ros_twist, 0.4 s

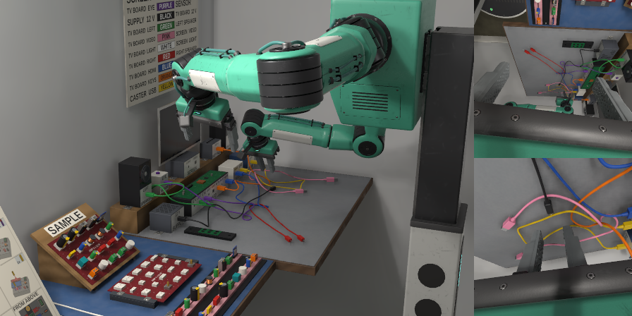R 485 -435 92, -9 -49 -87, 99 -16 -1, 27. L 376 307 389, 3 -51 -86, 99 -10 10, 110. Base. Camera -227 1705 803, 34 -89 -29, -93 -36 1

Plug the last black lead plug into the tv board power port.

right_twist: {linear: {x: -0.007, y: -0.017, z: -0.060}, angular: {x: 0.00, y: 0.01, z: -0.01}}
right_gripper: {position: 0.027}
left_twist: {linear: {x: 0.000, y: -0.001, z: 0.000}, angular: {x: 0.00, y: 0.00, z: 0.00}}
left_gripper: {position: 0.110}
cmd_vel: {linear: {x: 0.000, y: 0.000}, angular: {z: 0.000}}
